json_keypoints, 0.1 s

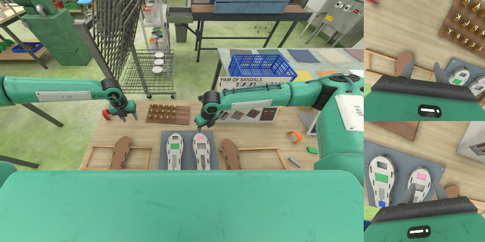R 456 -115 931, 0 0 -100, 47 -88 0, 50. L 496 286 959, 0 -1 -100, 17 -99 1, 52. Base. Head 0 57. Camera 125 8 1507, 55 0 -84, 0 -100 1
{"right": {"points": [456.3, -114.5, 1051.0, 439.7, -83.8, 931.0, 472.4, -145.7, 931.1]}, "left": {"points": [495.6, 287.0, 1078.9, 501.7, 250.8, 959.1, 489.3, 321.8, 958.7]}, "base": [0.0, 0.0, 0.000], "head": [0.000, 0.991]}

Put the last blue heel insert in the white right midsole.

{"right": {"points": [457.5, -119.1, 1050.4, 440.8, -87.8, 930.5, 473.4, -149.8, 930.2]}, "left": {"points": [496.3, 282.8, 1079.8, 502.4, 247.0, 959.9, 490.0, 318.0, 959.7]}, "base": [4.3, -32.5, -0.022]}
